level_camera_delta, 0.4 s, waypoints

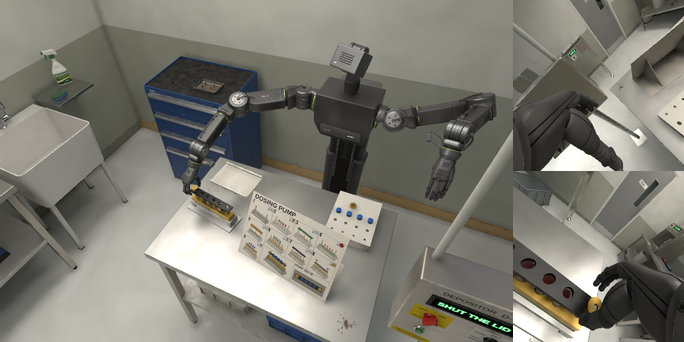R -359 1163 1014, 1 100 0, -61 0 -79, 47, tips 15 6 105, 20 65 105, 6 65 105, -8 34 56, -18 33 50. L 557 894 754, 0 100 0, 50 0 87, 81, tips 13 10 103, 18 -89 104, 3 -90 105, -11 -90 102, -24 -88 86. Base. Camera 2197, -4 72 69, 100 5 0

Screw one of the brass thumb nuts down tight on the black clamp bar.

R502501514500500500492t497508500i500500500m500500500r500500500l500500500 L499500500
